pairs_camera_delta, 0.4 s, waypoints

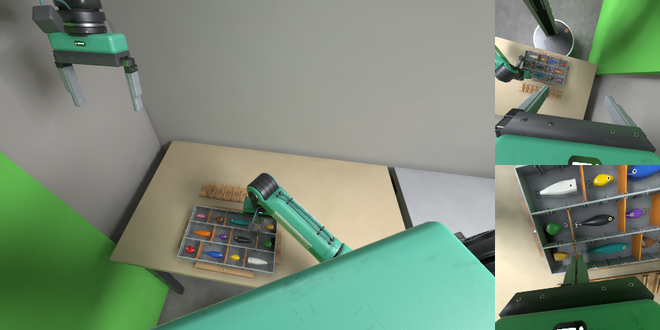R 44 202 811, 0 64 77, -99 -12 10, 1. L -281 -128 451, -5 82 57, -100 -9 4, 110. Base. Head -19 50. Camera 1648, 0 -63 -77

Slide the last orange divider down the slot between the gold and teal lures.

R: position x=+0 y=+3 z=+3 rotation rx=+0.3 ry=+0.1 rz=+0.1 grip=-1 | L: position x=-1 y=+0 z=+0 | base forward=+0 left=+0 turn_left=+0.0
